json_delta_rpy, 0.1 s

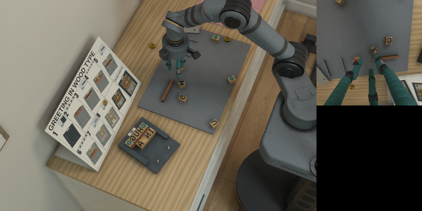R 568 -66 86, 0 1 -100, -58 81 1, 44. Base. Camera 142 825 1644, 24 -40 -88, -91 -41 -6

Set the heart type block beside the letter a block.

{"arm": {"position": {"x": 1.8, "y": -15.5, "z": -3.4}, "rotation": {"roll": 0.2, "pitch": 0.1, "yaw": 5.9}}}
